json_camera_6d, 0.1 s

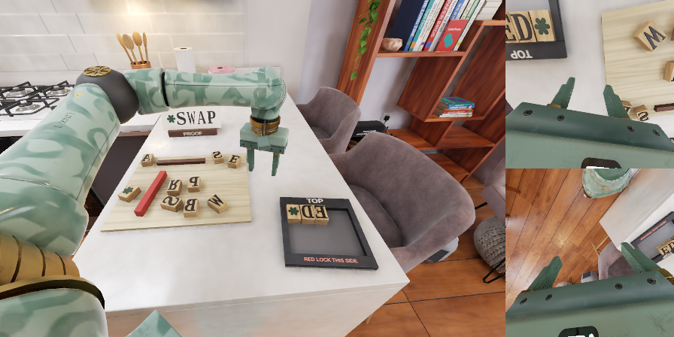R 336 137 114, 0 77 63, -83 -35 43, 110. L 27 0 550, 0 78 63, -95 -19 23, 54. Base. Head 34 39. Camera 433, 0 -77 -63
{"right": {"position": [0.336, 0.137, 0.114], "rotation": [-0.556, 0.526, -0.644, -0.831, -0.352, 0.430], "gripper": 0.110}, "left": {"position": [0.027, 0.000, 0.550], "rotation": [-0.302, 0.599, -0.742, -0.953, -0.193, 0.232], "gripper": 0.054}, "base": [0.000, 0.000, 0.000], "head": [0.589, 0.686]}

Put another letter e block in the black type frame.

{"right": {"position": [0.336, 0.137, 0.114], "rotation": [-0.556, 0.527, -0.643, -0.831, -0.352, 0.430], "gripper": 0.110}, "left": {"position": [0.007, -0.015, 0.572], "rotation": [0.112, 0.624, -0.773, -0.994, 0.068, -0.089], "gripper": 0.054}, "base": [0.000, 0.000, 0.000], "head": [0.589, 0.686]}
